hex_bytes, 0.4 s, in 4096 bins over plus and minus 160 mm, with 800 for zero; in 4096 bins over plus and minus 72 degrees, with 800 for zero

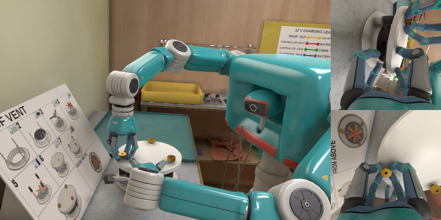R -107 354 687, 0 100 0, 91 0 -42, 20, tips 0 -16 123, 17 0 123, 0 17 122, -17 0 122. L -27 384 625, -2 43 90, -70 -65 29, 48, tips 0 36 123, 25 0 121, 0 -25 121, -40 0 123. Base. Camera 454, 2 29 96, 100 -6 0

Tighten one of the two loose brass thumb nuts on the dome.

80D81375780080080DBA28007918048718008058008738067948008048008008008008008009B080082A80782A80080B8007D78087CA80080E800800800
